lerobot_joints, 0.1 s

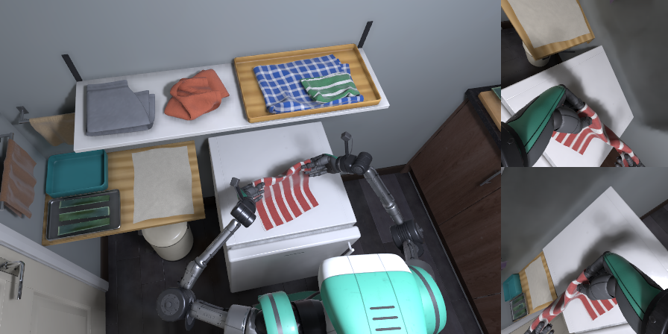R joints 58 28 -30 100 63 -83 109, 580 -38 210, 5 93 -36, 65 -31 -70, 0, tips 15 39 125, 22 50 125, 4 49 126, -13 47 121, -28 49 109. L joints 62 65 -45 126 63 -69 151, 532 146 210, 49 -80 -35, -42 -57 70, 0, tips 15 -39 125, 22 -51 126, 4 -48 126, -12 -47 122, -28 -49 109. Torso joints 236. Base. Camera 18 328 1360, 45 -12 -88, -19 -98 4
{"right_j1.pos": 58.1, "right_j2.pos": 28.4, "right_j3.pos": -29.9, "right_j4.pos": 99.9, "right_j5.pos": 63.1, "right_j6.pos": -83.2, "right_j7.pos": 108.8, "right_grip.pos": 0, "right_thumb_x.pos": 15.3, "right_thumb_y.pos": 39.0, "right_thumb_z.pos": 125.4, "right_index_x.pos": 22.4, "right_index_y.pos": 49.6, "right_index_z.pos": 125.5, "right_middle_x.pos": 3.6, "right_middle_y.pos": 48.8, "right_middle_z.pos": 126.0, "right_ring_x.pos": -12.8, "right_ring_y.pos": 47.4, "right_ring_z.pos": 121.2, "right_little_x.pos": -27.9, "right_little_y.pos": 49.0, "right_little_z.pos": 109.3, "left_j1.pos": 62.4, "left_j2.pos": 64.8, "left_j3.pos": -44.9, "left_j4.pos": 126.2, "left_j5.pos": 62.7, "left_j6.pos": -69.1, "left_j7.pos": 150.6, "left_grip.pos": 0, "left_thumb_x.pos": 15.2, "left_thumb_y.pos": -38.7, "left_thumb_z.pos": 125.2, "left_index_x.pos": 21.8, "left_index_y.pos": -51.3, "left_index_z.pos": 126.0, "left_middle_x.pos": 4.2, "left_middle_y.pos": -47.9, "left_middle_z.pos": 126.0, "left_ring_x.pos": -12.4, "left_ring_y.pos": -46.8, "left_ring_z.pos": 121.7, "left_little_x.pos": -27.8, "left_little_y.pos": -48.6, "left_little_z.pos": 109.5, "t1.pos": 236.3, "forward.pos": 0.0, "left.pos": 0.0, "turn_left.pos": 0.0}

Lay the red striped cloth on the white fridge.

{"right_j1.pos": 58.1, "right_j2.pos": 27.2, "right_j3.pos": -30.8, "right_j4.pos": 96.9, "right_j5.pos": 62.1, "right_j6.pos": -81.4, "right_j7.pos": 107.2, "right_grip.pos": 0, "right_thumb_x.pos": 15.9, "right_thumb_y.pos": 53.9, "right_thumb_z.pos": 120.4, "right_index_x.pos": 20.7, "right_index_y.pos": 41.5, "right_index_z.pos": 122.4, "right_middle_x.pos": 4.4, "right_middle_y.pos": 44.7, "right_middle_z.pos": 123.8, "right_ring_x.pos": -12.8, "right_ring_y.pos": 47.7, "right_ring_z.pos": 121.6, "right_little_x.pos": -27.8, "right_little_y.pos": 49.7, "right_little_z.pos": 109.3, "left_j1.pos": 61.3, "left_j2.pos": 63.9, "left_j3.pos": -45.7, "left_j4.pos": 123.7, "left_j5.pos": 61.4, "left_j6.pos": -67.4, "left_j7.pos": 149.2, "left_grip.pos": 0, "left_thumb_x.pos": 16.4, "left_thumb_y.pos": -52.0, "left_thumb_z.pos": 120.7, "left_index_x.pos": 20.7, "left_index_y.pos": -43.1, "left_index_z.pos": 122.9, "left_middle_x.pos": 4.6, "left_middle_y.pos": -44.3, "left_middle_z.pos": 124.4, "left_ring_x.pos": -12.4, "left_ring_y.pos": -47.5, "left_ring_z.pos": 121.7, "left_little_x.pos": -27.8, "left_little_y.pos": -48.6, "left_little_z.pos": 109.5, "t1.pos": 236.3, "forward.pos": 0.0, "left.pos": -0.2, "turn_left.pos": 0.0}
